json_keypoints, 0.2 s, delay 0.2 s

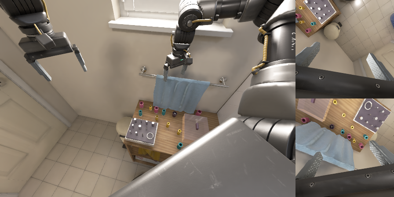R 478 -396 495, 0 0 -100, 0 100 0, 110. L 556 66 625, 0 0 -100, 0 100 0, 110. Base. Camera 119 -37 866, 58 -31 -76, -47 -88 0
{"right": {"points": [477.7, -396.0, 615.2, 477.7, -461.0, 495.2, 477.6, -331.0, 495.2]}, "left": {"points": [556.2, 66.5, 745.3, 556.1, 131.5, 625.2, 556.1, 1.5, 625.3]}, "base": [0.0, 0.0, 0.000]}

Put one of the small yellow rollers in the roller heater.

{"right": {"points": [477.4, -397.0, 615.6, 477.4, -462.0, 495.6, 477.5, -332.0, 495.6]}, "left": {"points": [556.6, 65.2, 745.3, 556.5, 130.2, 625.3, 556.5, 0.2, 625.3]}, "base": [11.3, 0.5, 0.089]}
